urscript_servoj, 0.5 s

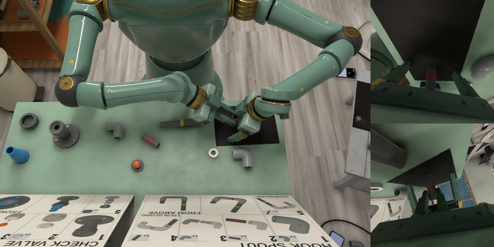R joints 110 10 -91 108 -135 45 -153, 503 192 50, 19 81 -56, -96 26 5, 19. L joints 112 62 -85 116 137 -96 -24, 507 210 16, -11 -36 -93, 96 -28 0, 105. Torso joints 83. Base. Camera 893 80 867, -41 -3 -91, -1 100 -3
servoj([1.9153, 0.1663, -1.5936, 1.8824, -2.3631, 0.7912, -2.6650]) # right
rq_move(210) # right
servoj([1.9583, 1.0754, -1.4865, 2.0307, 2.3898, -1.6687, -0.4135]) # left
rq_move(11) # left
set_torso([0.083])
set_base([0.000, 0.000, 0.0000])

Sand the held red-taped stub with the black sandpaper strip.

servoj([1.9820, 0.1754, -1.6516, 1.8157, -2.2229, 0.6910, -2.7113]) # right
rq_move(255) # right
servoj([1.9562, 1.0766, -1.4867, 2.0322, 2.3868, -1.6661, -0.4143]) # left
set_torso([0.081])
set_base([0.000, 0.000, -0.0001])
